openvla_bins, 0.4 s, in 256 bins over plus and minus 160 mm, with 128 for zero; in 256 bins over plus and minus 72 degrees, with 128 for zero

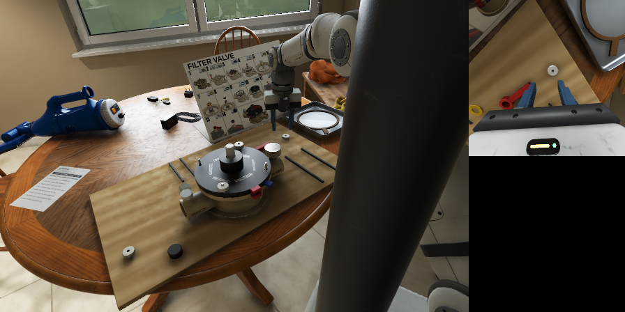R 160 -100 908, 9 82 57, 100 -7 -6, 44. Base. Camera 529, -10 -81 -57

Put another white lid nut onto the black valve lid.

141 132 147 126 112 117 102 128 128 128
